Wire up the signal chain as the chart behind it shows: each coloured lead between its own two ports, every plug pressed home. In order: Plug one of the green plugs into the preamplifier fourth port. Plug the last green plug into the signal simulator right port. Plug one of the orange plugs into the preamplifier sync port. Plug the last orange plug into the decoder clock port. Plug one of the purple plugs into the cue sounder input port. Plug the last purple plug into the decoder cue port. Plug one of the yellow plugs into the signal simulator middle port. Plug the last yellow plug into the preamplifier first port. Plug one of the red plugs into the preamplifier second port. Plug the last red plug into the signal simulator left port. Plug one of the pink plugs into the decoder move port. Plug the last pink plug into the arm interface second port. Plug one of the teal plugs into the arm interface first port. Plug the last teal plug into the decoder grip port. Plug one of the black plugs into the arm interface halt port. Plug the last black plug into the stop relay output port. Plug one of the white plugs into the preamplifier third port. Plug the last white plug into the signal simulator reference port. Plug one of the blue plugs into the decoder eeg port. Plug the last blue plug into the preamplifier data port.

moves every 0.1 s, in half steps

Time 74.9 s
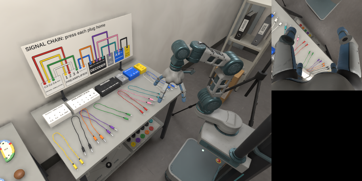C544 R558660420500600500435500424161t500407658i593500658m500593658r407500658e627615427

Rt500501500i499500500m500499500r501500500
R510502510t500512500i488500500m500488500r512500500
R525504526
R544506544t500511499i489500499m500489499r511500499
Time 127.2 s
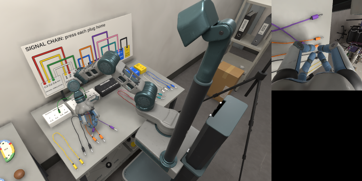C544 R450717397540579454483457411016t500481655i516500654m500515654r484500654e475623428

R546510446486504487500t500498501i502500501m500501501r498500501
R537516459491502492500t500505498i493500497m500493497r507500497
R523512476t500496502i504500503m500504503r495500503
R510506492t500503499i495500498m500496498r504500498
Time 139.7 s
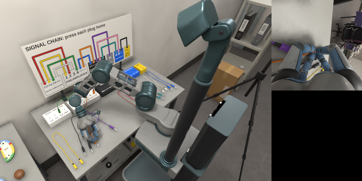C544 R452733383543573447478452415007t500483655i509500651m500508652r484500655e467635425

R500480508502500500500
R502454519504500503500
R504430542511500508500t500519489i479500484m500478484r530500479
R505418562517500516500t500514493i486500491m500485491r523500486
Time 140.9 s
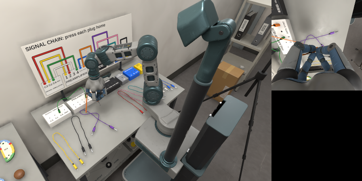C544 R454686430497600498493497400007t500483655i509500652m500508652r484500655e522599427

R509412594543500538500
R507414595543498538500
R506418599544498536500
R503426605542500535500
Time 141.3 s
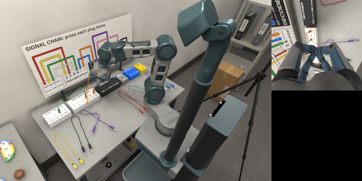C544 R455669451471592526491524403007t500483655i509500652m500508652r484500655e542598428

R499444614540500533500
R495462622539500530500
R492482627533502527500
R488500628529500526500
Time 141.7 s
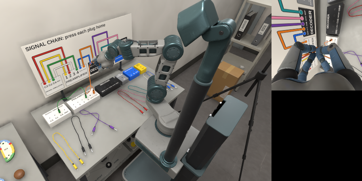C544 R454662477453575547483544412007t500483655i509500652m500508652r484500655e551598429

R490530618521500519500
R494562599514500513500
R500596559
R506620520
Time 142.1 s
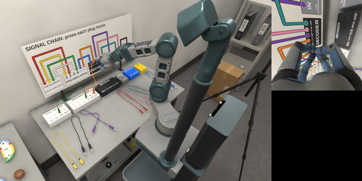C544 R453676494448567552480550416007t500483655i509500652m500508652r484500655e545598433

R509630496
R511632488
R515624485e419522526
R518610483e425532525
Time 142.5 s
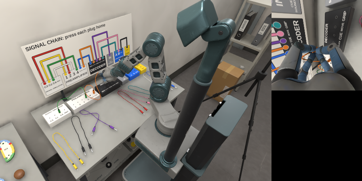C544 R456702492448567553480550416007t500483655i509500652m500508652r484500655e530601438

R513586486e439536520
R506562491e452532513
R501536494t500521487i476500482m500476481r533500476e474522505
R501520496i477500482m500477482r532500477e491514502
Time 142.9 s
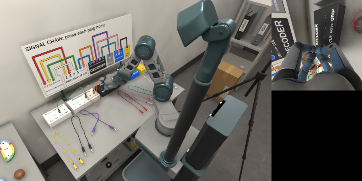C544 R457714490448567553479550416007t500483655i509500652m500508652r484500655e520607441

R502512500t500516492i484500489m500484489r525500484
R502510500t500510495i491500494m500491494r517500490
R498510500t500509496i492500496m500492496r516500492
R498508500m500492495r516500491
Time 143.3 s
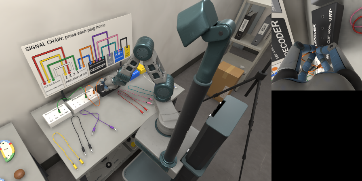C544 R457716490448567553480550416009t500482655i510500652m500510652r483500656e519608441

hold
hold
hold
R500506500
R500512500498500498500
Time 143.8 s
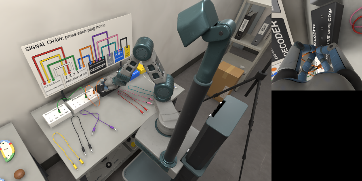C544 R457717490448567553480550416009t500482656i510500653m500510652r483500656e518609442

R500516500497500495500
R500516498495500495500
R502518498495500495500t500512494i489500493m500489493r519500489
R500520500495500495500t500515492i485500490m500485490r523500486
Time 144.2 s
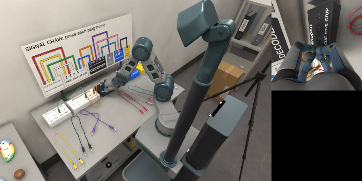C544 R457720490450570551481548415009t500482655i510500652m500509652r483500656e517610443

R500518500493500494500t500517490i481500487m500481487r527500483
R502522498491500492500t500520488i478500484m500478484r530500479
R502526498490500490500t500522487i475500481m500475481r534500476
R502526498490500490500t500524485i472500477m500472477r537500472
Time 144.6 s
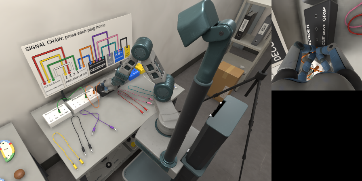C544 R457722490453574548483545412007t500483655i509500652m500508652r484500655e517610444

R502524498491500492500r536500472
R504522499493500493500
R502520498r534500474
R502520498
hold
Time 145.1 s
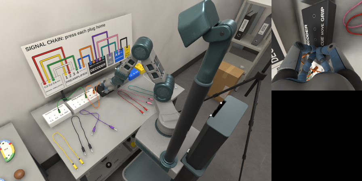C544 R458723490454576546484544412005t500484654i509500652m500508652r486500654e517610445

hold
R502510498498500498500t500520488i476500481m500476481r531500477
R502500500t500509495i491500493m500491493r516500490
R500496500498500500500t500495501i510500503m500510503r496500500
R500492498500500500500t500490504i517500506m500517506r489500503
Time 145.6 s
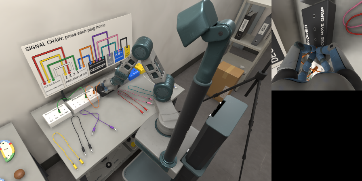C544 R458723490454576546484544411009t500483654i511500652m500511652r485500654e517610444

R503488496t500489504r487500503
R508486491t500491503i512500504m500511504r488500504
R522484480t500497501i508500503m500508502r495500502
R534476466496500499500t500501500i506500502r500500501e549480481
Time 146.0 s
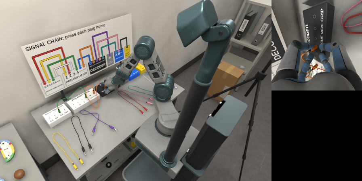C544 R460720487454576546484544412035t500472658i526500657m500526658r472500658e521607442

R544468444485504493500i502500500m500501500e580474478
R550464425470506488500i499500500m500499500e596470481
R539472410455506479500r501500499
R522486402444504472500t500505500i494500500m500494500r505500500
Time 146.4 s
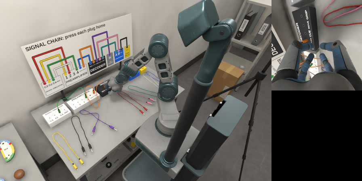C544 R469714472462587532483528405034t500474658i527500658m500527658r474500658e538602439

R508496404442502465500t500507497i490500496m500489496r512500496
R503498409443498462500t500504500i496500500m500496500r503500500
R500500412445494460500t500507497i489500495m500489495r511500495
R499502414448488457500t500498501i502500501m500502501r498500501
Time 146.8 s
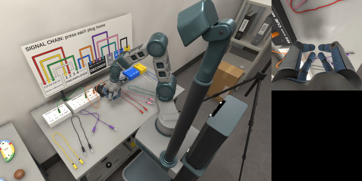C544 R471713452487599495486493401019t500480656i519500656m500519656r482500656e533602441

R500504412452482455500t500498501r497500501
R498506410455478452500
R497508403461472451500
R499514398467466450500m500501501
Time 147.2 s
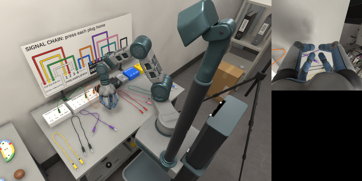C544 R472714432522591465494466406023t500478657i521500657m500521657r480500657e512610445

R500520390473462454500
R500524390479464461500
R501526406487474473500
R504522431493484484500
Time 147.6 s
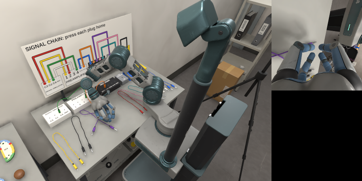C544 R473718410555575463504453412024t500478657i522500657m500521658r479500657e486622437

R503514464
R501506486498498500500
hold
R500500498
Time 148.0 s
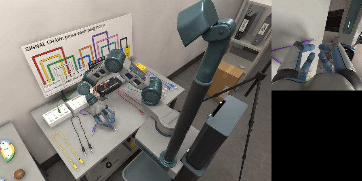C544 R473720405558573464506452413024t500478657i522500657m500521658r479500657e483624434

hold
hold
hold
R505518507
R509536514
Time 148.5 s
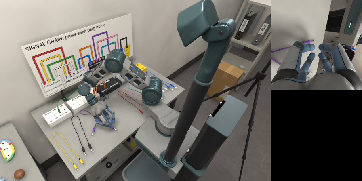C544 R474722406558573464506452413024t500478657i522500657m500521658r479500657e483625434

R510548519
R507552516
R504544509
R502532502
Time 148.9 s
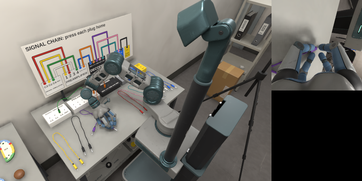C544 R476732408558573463506451413024t500478657i522500657m500521658r479500657e481630437

R502518500
Rr499500501
Rt500501500i496500499m500495498r503500499
Rt500507497i487500494m500485493r512500495
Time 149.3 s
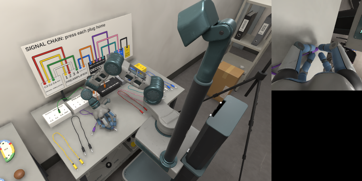C544 R476733409558573464506452413019t500481656i520500656m500519657r481500656e481631437

Rt500513493i478500488m500477487r520500489
R500504498t500513493i481500489m500481489r521500488
Rt500512494i489500494m500489494r519500490
Rt500511495i491500495m500491495
Rt500518490i481500487m500481487r528500482
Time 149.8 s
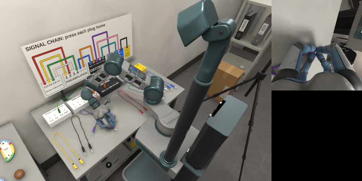C544 R476733408558573464506452413008t500482656i511500652m500509652r483500655e481631437

Rt500524485i472500479m500473479r536500474
Rt500525484i472500478m500473478r536500473
Ri472500478m500473478r537500472
hold
hold
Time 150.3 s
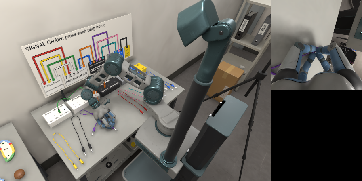C544 R476733408557573464506452413005t500483655i510500652m500507651r484500655e481631437

R500480508502500500500
R502458521505502503500
R507438544512504513500r533500474
R513428568520506522500t500518489i478500484m500479484r528500480
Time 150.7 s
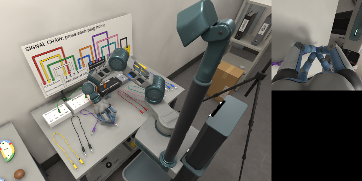C544 R476724415552579467507458410004t500485654i510500652m500507651r486500654e488624438

R517422587530510533500t500518490i479500485m500480485r527500481
R519422596537512538500t500520488i475500482m500477482r530500478
R521424598542512543500t500523485i472500478m500473478r534500474
R521428598546512546500
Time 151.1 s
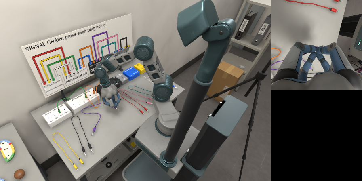C544 R479709436524596488507486401004t500484655i510500652m500507651r487500654e519607439

R517436597548514547500r533500474
R510444598548514547500
R503458603548514547500
R494470607550514547500
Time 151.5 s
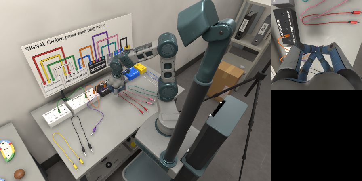C544 R480698458490598520495519402004t500484655i510500652m500507651r487500654e546599436

R481490612550514547500
R468510614548514547500
R456528613544512544500
R449536608539510541500
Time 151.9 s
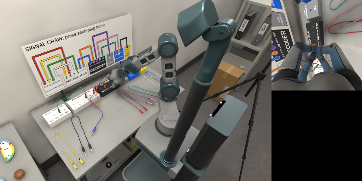C544 R473700483465579550476544414004t500484655i510500652m500507651r488500653e547599436

R445546591530508531500e405538517
R445554568520506521500
R461556541512502513500
R480550516
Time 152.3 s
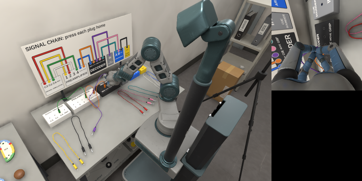C544 R463711496458567561467551420004t500484655i510500652m500507651r488500653e528608440

R495534505502500502500
R498520500
R496514499t500519488i478500484m500479484r526500481
R498512498t500514492i485500490m500486491r519500488
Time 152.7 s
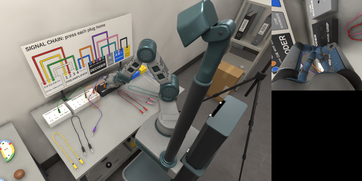C544 R463715496457567561467551421005t500484655i510500652m500507651r487500654e523611441

R500510500t500509496i492500496m500493496r512500494
R500508500
Rt500512494i487500492m500488493r516500490
Rt500515491i483500488m500484489r521500486
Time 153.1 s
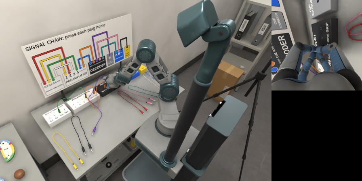C544 R463716496457566561467551421005t500484655i511500653m500508652r487500654e522612441

Rt500517490i479500485m500480486r524500483
Rt500520487i476500482m500477482r528500479
Rt500523485i473500479m500474479r531500476
R502500498t500524484i472500477m500473478r533500474
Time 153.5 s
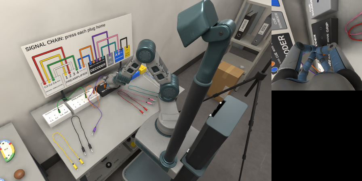C544 R463716496457566561467551421005t500484655i510500652m500507651r487500654e522612441

R502492498
R502492498507504507500
R501500494517510524500t500520488i478500484m500479484r526500481
R500506490521508529500t500515492i485500490m500486491r518500488
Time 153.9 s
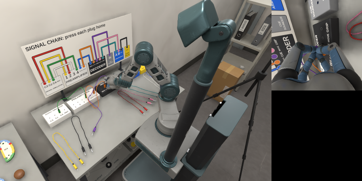C544 R463715495454558567458553426000t500490652i510500652m500507651r490500653e519614438

R497506493t500515492i481500488m500483488r521500486
R500506500t500513492i477500484m500478484r524500482
R500508500t500495505i506500505m500506506r496500504
R498506498502500500500t500495505i505500505
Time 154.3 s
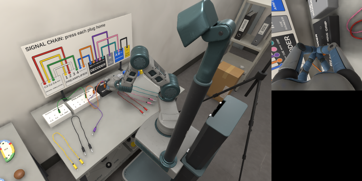C544 R463716495451553569456553428004t500487655i513500655m500510654r487500655e514618435

Rt500497504m500504505r498500504
Rt500502501i499500502m500499502r502500501
Rt500504501i497500501m500496501r504500501
Rt500505500i496500500m500495500r505500500
